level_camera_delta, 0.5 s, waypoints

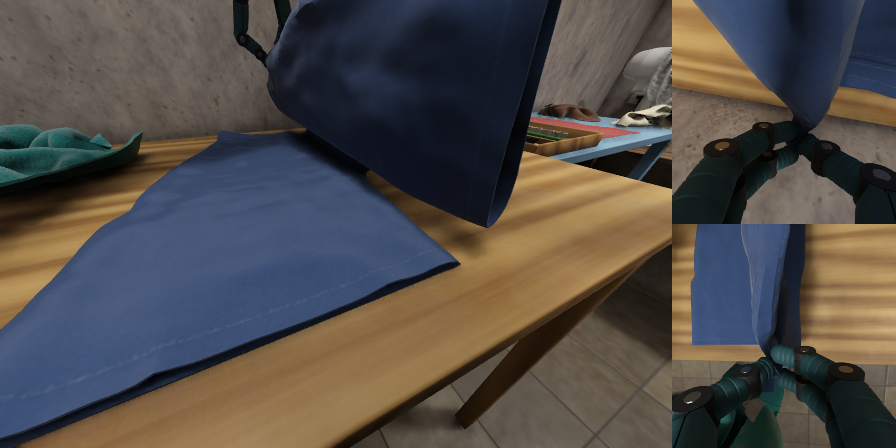R 99 -150 172, -18 98 8, 89 13 43, 0, tips 0 -15 144, 12 -2 144, -12 -1 145. L -112 -23 522, 4 87 50, -91 24 -35, 0, tips 0 19 144, 12 3 144, -12 5 144. Base. Head -9 34. Camera 925, 0 56 83, 100 0 0

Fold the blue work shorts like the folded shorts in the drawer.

R505500503500500500500t500523488i500485491m500482490 L503498501501500500500t500478490i500515492m500515490 B500500500 E500500
